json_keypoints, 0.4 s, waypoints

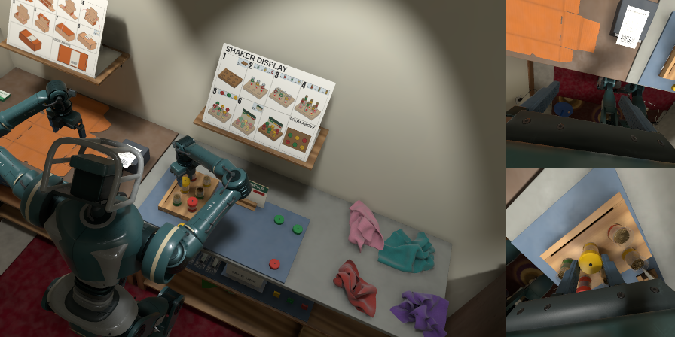R 473 -42 118, 0 0 -100, 93 -36 0, 41. L 332 361 302, 0 0 -100, 0 -100 0, 110. Base. Camera -507 -572 1566, 62 16 -77, 39 -91 12
{"right": {"points": [473.6, -42.6, 238.1, 444.9, -31.2, 118.2, 501.9, -53.3, 118.0]}, "left": {"points": [331.8, 361.1, 422.2, 331.9, 296.0, 302.2, 331.8, 426.0, 302.1]}, "base": [0.0, 0.0, 0.000]}

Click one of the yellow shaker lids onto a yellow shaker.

{"right": {"points": [473.7, -42.6, 221.9, 450.4, -33.3, 102.0, 496.7, -51.3, 101.9]}, "left": {"points": [331.6, 361.3, 422.2, 331.7, 296.2, 302.2, 331.6, 426.2, 302.2]}, "base": [-0.2, -0.2, 0.000]}
